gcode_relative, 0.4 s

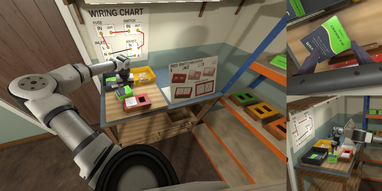R 780 56 114, 13 5 -99, 8 -100 -4, 75. Base. Camera 249 -9 601, 67 -8 -74, -12 -99 0

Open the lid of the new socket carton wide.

G91 G1 X17.3 Y3.5 Z-1.3 A-0.6 B5.9 C15.1 S75.0
